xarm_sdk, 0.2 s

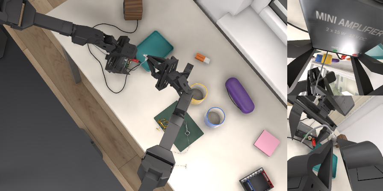R 530 -22 988, -5 97 -22, 42 22 88, 9. L 482 20 885, 33 -57 -75, 86 50 0, 64. Camera 116 -376 2449, 20 17 -96, 79 -61 6
right.set_servo_cartesian([529.8, -22.5, 988.4, 104.0, -25.0, 177.0])
right.set_gripper_position(120)
left.set_servo_cartesian([481.5, 20.5, 884.8, -179.8, 41.3, 120.3])
left.set_gripper_position(829)

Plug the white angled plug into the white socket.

right.set_servo_cartesian([529.7, -22.3, 988.4, 104.0, -25.0, 177.0])
right.set_gripper_position(59)
left.set_servo_cartesian([477.7, 24.1, 874.0, -179.7, 41.7, 120.6])
left.set_gripper_position(773)
